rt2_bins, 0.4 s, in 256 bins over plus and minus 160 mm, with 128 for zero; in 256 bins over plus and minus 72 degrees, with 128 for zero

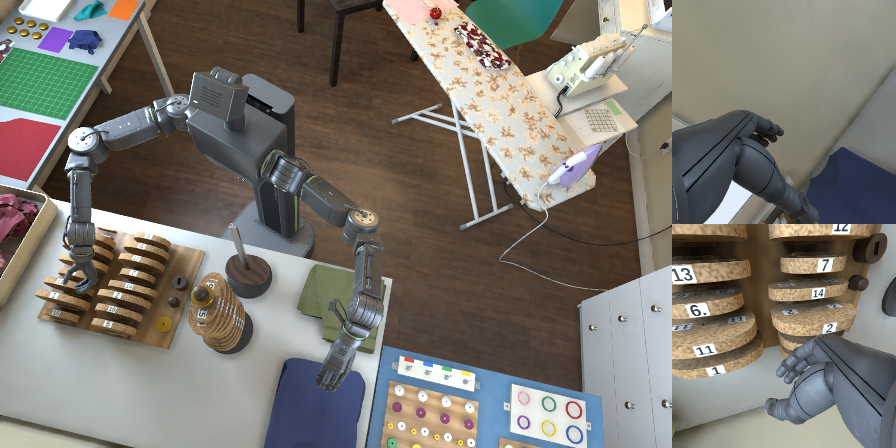R 696 -197 217, 88 -26 -39, -20 54 -82, 27, tips 12 20 104, 17 59 106, 3 59 106, -11 60 103, -23 61 92. L 504 629 450, 21 1 -98, -98 -5 -21, 81, tips 13 10 103, 18 -89 104, 3 -90 105, -11 -90 102, -24 -88 86. Base. Camera 643 628 1569, -40 -16 -90, -52 85 8

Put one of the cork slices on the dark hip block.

0 134 126 122 145 126 103 170 128 128 128 128 128 128 128 128 128 128 128 128 128 128 128 128 128 128 128 128 128 0 128 128 128 128 128 128 128 128 128 128 128 128 128 128 128 128 128 128
